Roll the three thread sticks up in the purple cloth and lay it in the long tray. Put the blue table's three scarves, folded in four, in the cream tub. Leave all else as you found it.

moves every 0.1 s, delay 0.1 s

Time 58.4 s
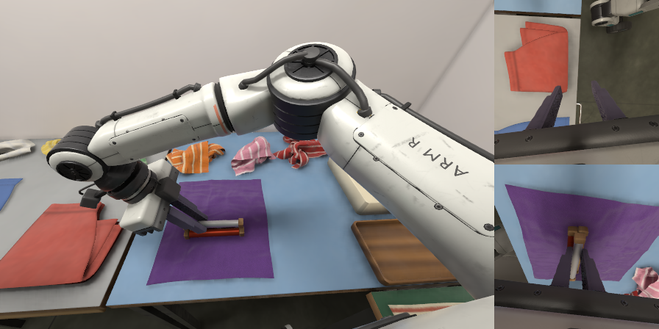C542 R470599307543590511495490599017e514519304 L386567268500600500525500403060e363528202 E485542

hold
R500500500500500500511
hold
hold
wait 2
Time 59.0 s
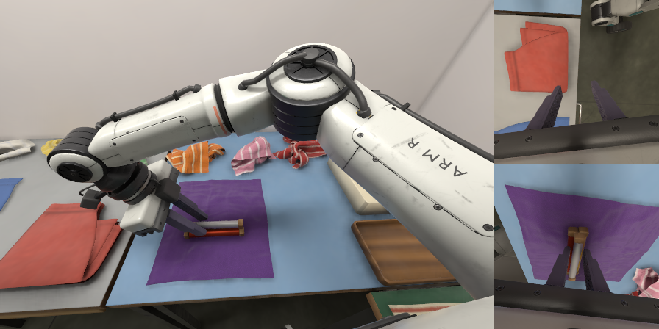C542 R470599307543590511495490599028e514519304 L386567268500600500525500403060e363528202 E485542

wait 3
R499494500 L500500500500500500468
R498487499
R499482496499500501500e502486497 L504502501500501500500
R503480494498500503500e510483501 L509504502500502500500
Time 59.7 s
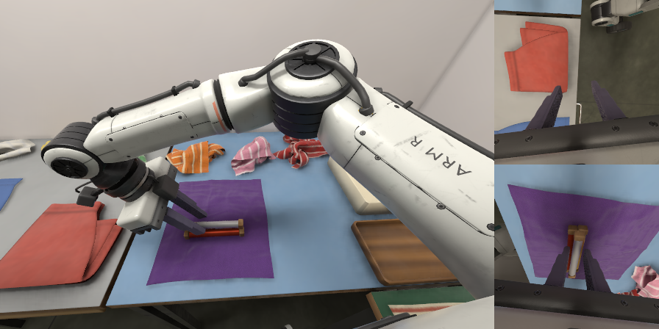C542 R470596307543590511495490599028e514518304 L386567268500600500525500403060e363528202 E485542

R514484491498499507500e529485512 L519509505500504500500
R526491488496499510500e547486519 L528513508500506500500
R533495485495499512500 L534516509500507500500
R535496484495499513500 L537517510500507500500
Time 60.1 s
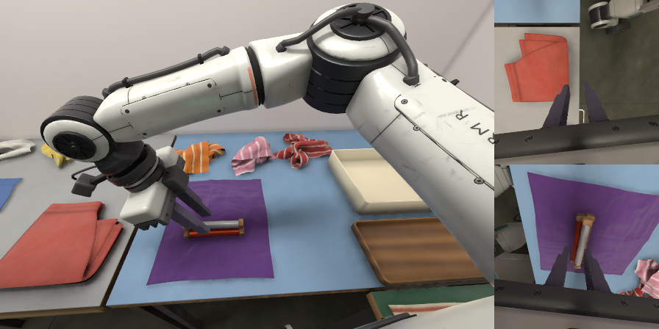C542 R478589302531595508495494600028e532509310 L396571270500600500518500402028e363526207 E485542

R534498484495499513500 L537517510500507500500
R531500485495499512500 L537517510500507499500
R523503487496500508500 L537518508500505499500e505488527
R516507489497500505500 L538518508
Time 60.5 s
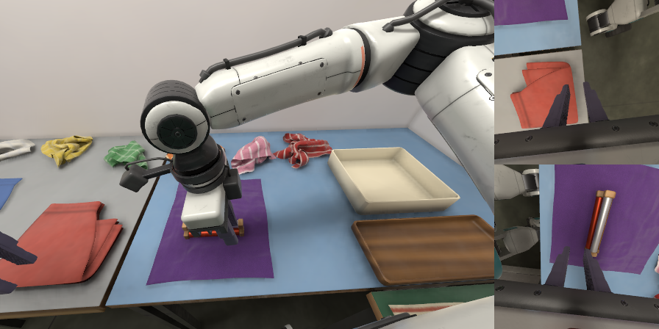C542 R492588296512599502494499600028e556510314 L412579275500600499508499400028e365521220 E485542

R511509490498500503500 L538518507
R508510491499500503500 L538518507
R507511491500500502500 L538517507
R507511491500500502500 L538517507e517492537
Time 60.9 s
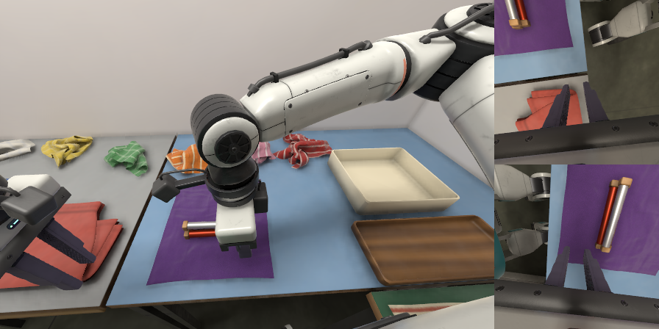C542 R496593291506600500494500600028e562512315 L429588278499600499507499400028e370517236 E485542

R507510492500500503500 L538518507e519493537
R507510492499500503500 L537517507e523497538
R507509492499500502500 L534515506e521499533
R506508493500500502500 L529514505
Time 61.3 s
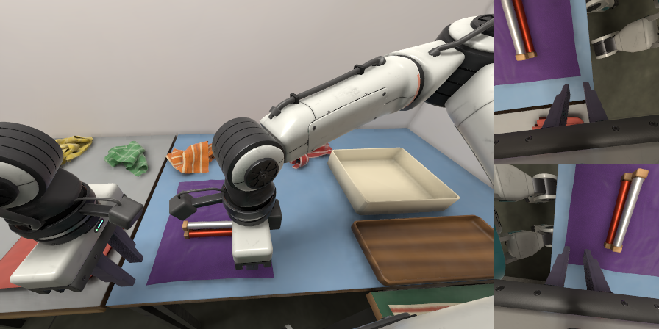C542 R499597287502600500494501600028e566515315 L446595281499600499507499400028e380515253 E485542

R504506495 L521510504
R502504497 L515507503
L508503502
R501500499
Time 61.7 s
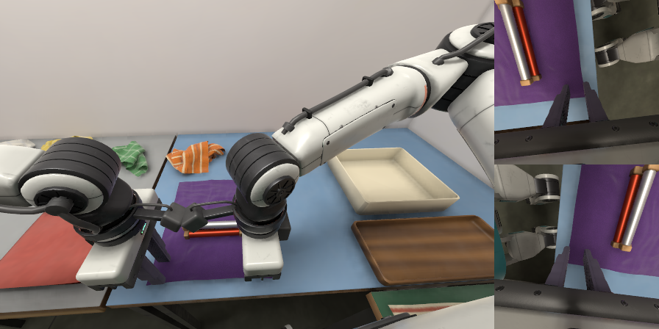C542 R501600285501600500494500600028e567516316 L455600283500600499507500400028e385516260 E485542

hold
hold
R500502501500500501500 L499502500
R499504502 L499504501
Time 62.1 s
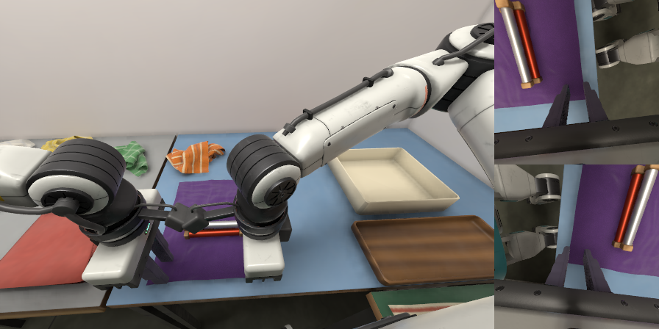C542 R501600285501600500494500600028e568516316 L455600283500600500507500400028e385516260 E485542

R499506502 L500506502501501500500
R499508502 L500508503
R500509502 L499509503
R500508502 L499509503
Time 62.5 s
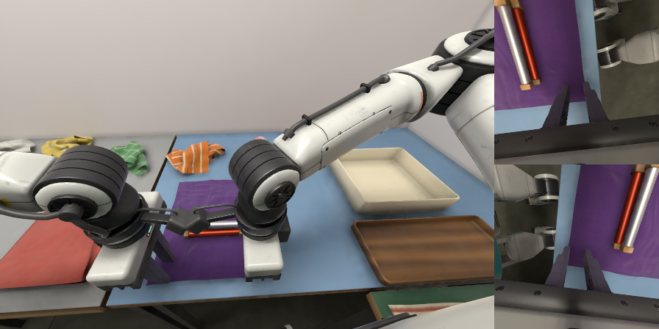C542 R501602286500600500494500600028e568517316 L455602284500600501506501400028e385517261 E485542

R500506501 L500507501
R500505500e499499500 L500504500
L500502500
hold
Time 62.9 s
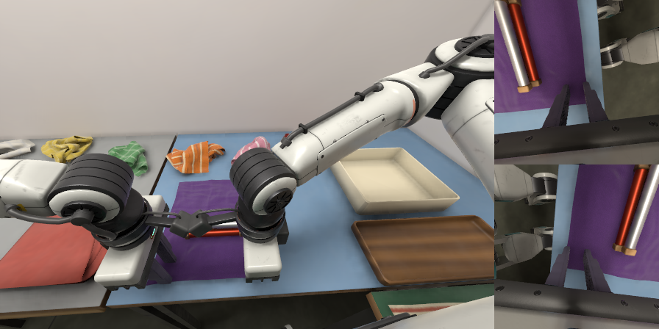C542 R501605287500600500494500600028e567518316 L455605284500600501506501400028e385519262 E485542

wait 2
R500501500 L500501500
L500502500
R500501500
R500502500
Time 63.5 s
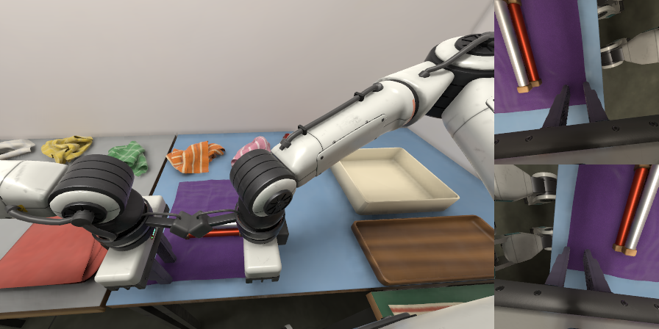C542 R501605287500600500494500600028e567518316 L455605284500600501506501400028e385519262 E485542

hold
L500503500
hold
L500502500
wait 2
R500502500500500501493 L500502500500500500493
hold
R500501500500500500500
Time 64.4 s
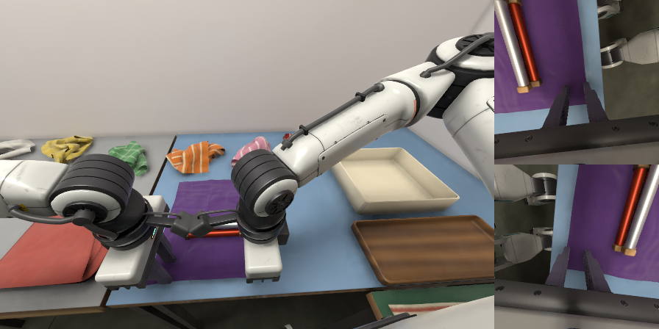C542 R501605287499600500494500600022e568518316 L455605284500600500506500400028e385519262 E485542

R500502500500500499493 L500502500500500500504
hold
R500502500500500500494 L500503500500500500493
hold
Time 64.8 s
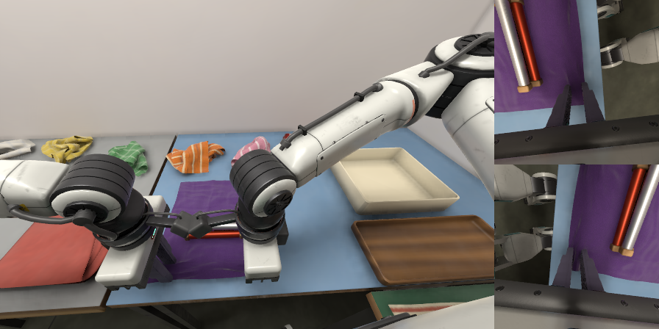C542 R501605287500600500493500600008e567518317 L455605284500600500506500400021e386519262 E485542

R501501500500500500497 L500502500
R501502500 L500502500500500500504
R501502500500500500497 L500502501500500500495
hold
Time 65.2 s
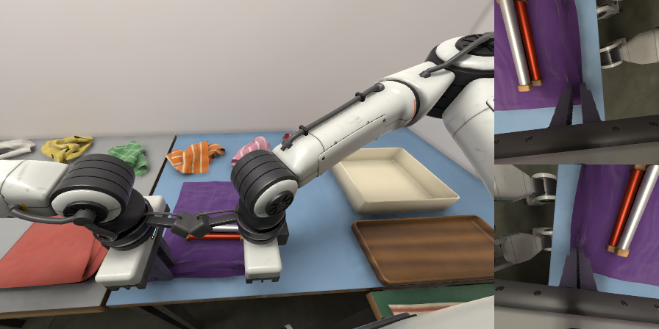C542 R501605287499600500493499600002e567518316 L455605284500600500506500400016e386519262 E485542

hold
R501502500499500499504 L499502500501500500496
hold
L499503500500500500497
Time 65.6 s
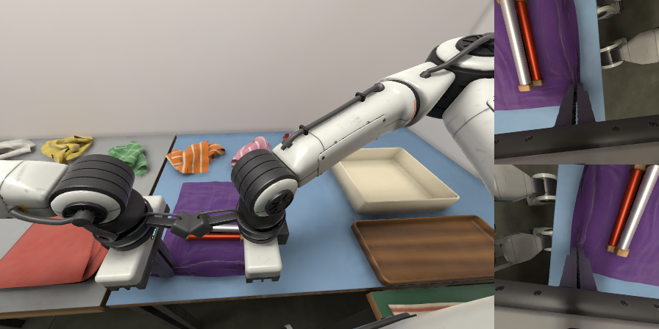C542 R501605287499600500493500600002e567518316 L455605284500600501506501400004e385519262 E485542

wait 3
R501503500
L500502500500500500504
R501502500
L499503500
hold
hold
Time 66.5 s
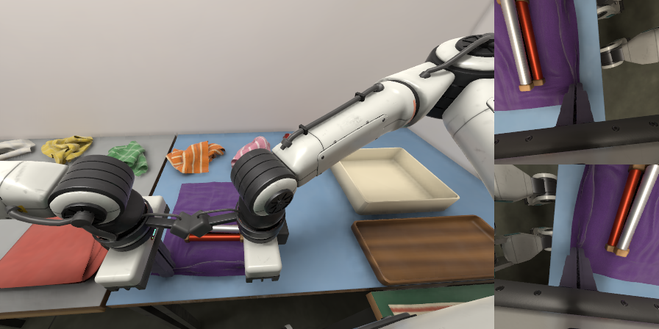C542 R501605287499600500493500600002e567519317 L455605284500600501506501400002e385519262 E485542

hold
hold
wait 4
R501500500 L499499501499499500500
R501497501 L499496502
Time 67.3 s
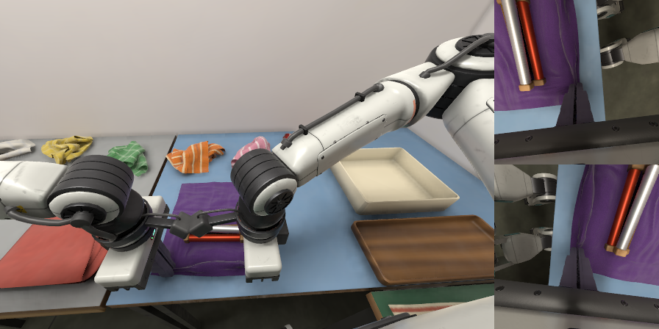C542 R501605287500600500493500600002e568518316 L455605284500600500506500400002e385519262 E485542

R501493503499500499500 L500493504498500501500
R500490504498500499500 L500491506497500501500
R500489506496501500500 L500489507495499500500
R500489507494501500500 L500489507494499499500
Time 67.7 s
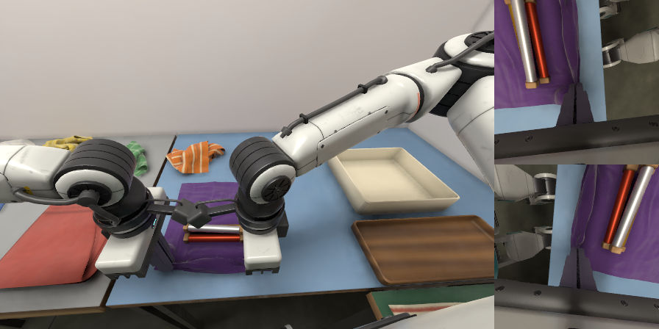C542 R501601289500600496494504600002e570518316 L455601287500600495507495400002e387518262 E485542

R500490508493500499500 L500490508493500500500
R499491508493500499500 L500491508493500500500
R499492508494500499500 L499492508494500500500
R500493508494500499500 L499493508494500500500
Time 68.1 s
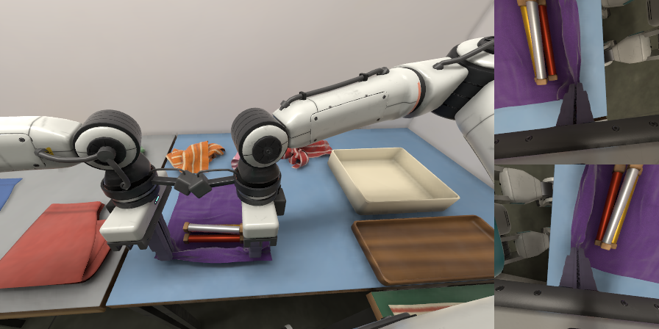C542 R501597292501599487494513599002e572519315 L455597290501599486507486401002e388518264 E485542

R500494509493500500500 L500494509493500500500
R499495509493500500500 L500495509493500499500
R499495509494500500500 L500496509494500499500
R499496509494500499500 L499496509494500500500
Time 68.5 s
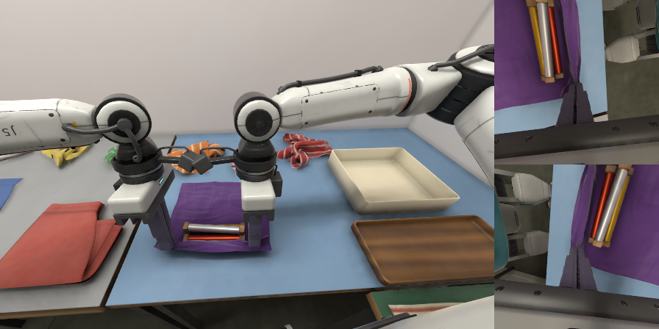C542 R500595295502597476494524597002e574521316 L454595294502597476507476403002e392519267 E485542

R500497509493500499500 L500496509493500500500
R500498508493500500500 L500497508493500500500
R499499507493500500500 L500499507494500500500
R499500507494500500500e497502501 L500501507494500500500
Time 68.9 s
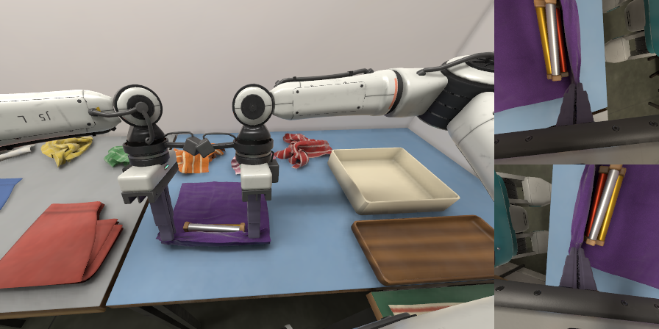C542 R500593300503594465494535593002e573524317 L454593298502594465507465407002e397521272 E485542

R499500507494500500500 L499501507493500500500
R500500507493500499500 L499501507493500499500
R500501506493500499500 L500501507494500499500
R499501506494500500500 L500500507494500500500
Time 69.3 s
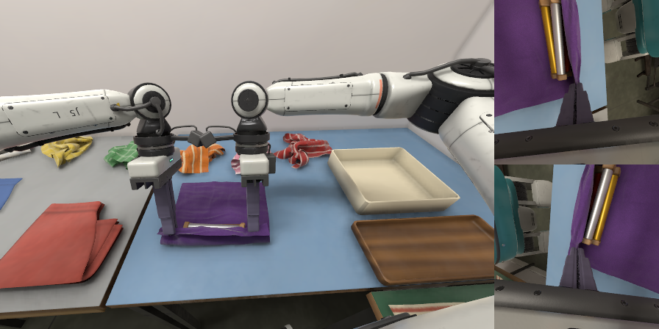C542 R500593303503589455494545589002e571526317 L454593301503589455506455411002e402524276 E485542

R499501507494500500500 L500501506493501500500
R500502507493500499500 L500502506493501500500
R500503506493500499500 L500503506494500500500
R500503505494500500500 L500503506494500500500
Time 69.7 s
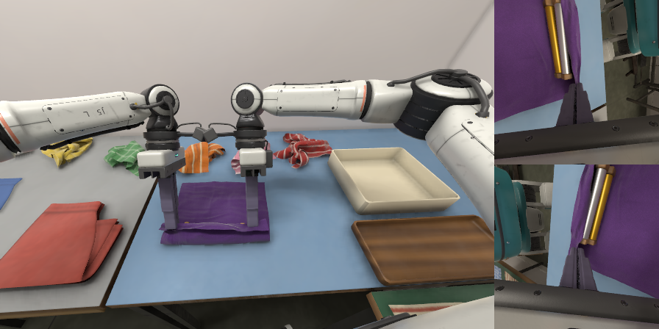C542 R500594305504585447495553585002e569529318 L454594303503584447506447416002e407527279 E485542

R499503505495500500500 L500503505494500500500e516503507
R499503505495500500500 L500503504495500500500e515500506
R500503503496500499500 L500502503497500500500e511499504
R500501502498500499500 L500501503498500500500e508501503
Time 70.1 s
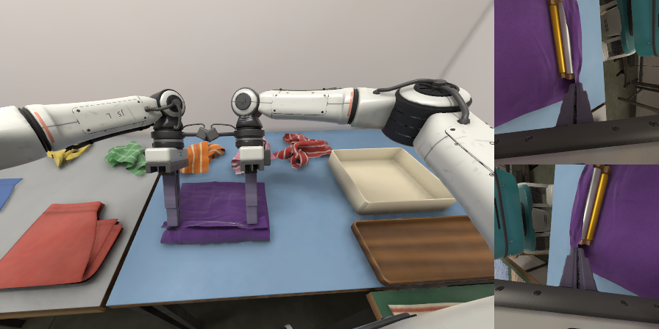C542 R499595307504580440495561579002e565533319 L454595306503579439506439421002e415529283 E485542

R500500501499500500500 Le504502502
L500501500
hold
hold
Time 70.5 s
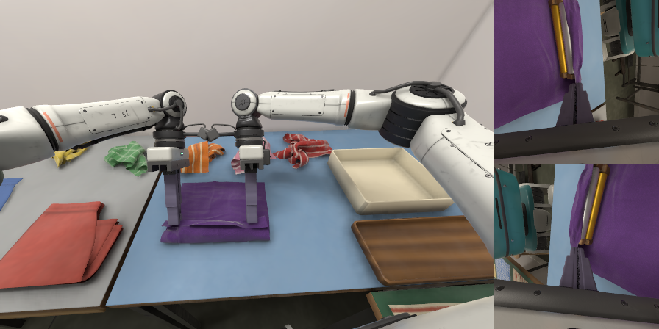C542 R499595308504579439495561579002e565533319 L454595306503579439506439421002e416529283 E485542

L500500500499500500500
hold
R500500501499500500500 L500500501
R500500502 L500500502499500499500
R500501503498500500500 L500500503498500499500
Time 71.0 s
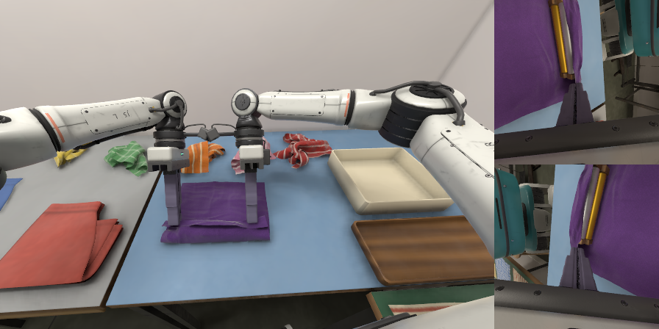C542 R499595308504579438495562578002e564533319 L454595306503578438505438422002e416530283 E485542

R500501503498500500500 L500500504498500500500
R500501504497500500500 L500501504497500500500
R500502505497500500500 L500502504497500500500
R500502505497500500500 L500503504497500500500e515502504
